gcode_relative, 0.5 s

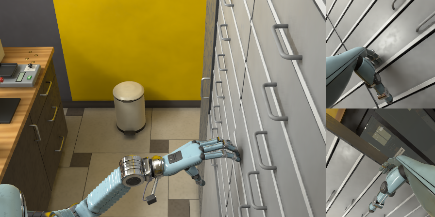R 405 -128 1763, 23 97 4, 97 -22 -7, 108, tips 16 23 126, 25 155 127, 7 155 127, -11 156 122, -28 156 103. L 474 431 1468, 69 11 -71, -70 -11 -70, 108, tips 16 -23 126, 25 -155 127, 7 -155 127, -11 -156 122, -28 -156 103. Camera 342 -381 2363, -2 77 -64, 100 1 -1

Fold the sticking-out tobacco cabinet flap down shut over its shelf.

T1 G91 G1 X-0.1 Y-0.4 Z0.0
T2 G91 G1 X5.8 Y-0.8 Z-1.1 A0.2 B-0.5 C0.0 S108.0
T2 M100 (index) 0.6 -1.3 -0.9
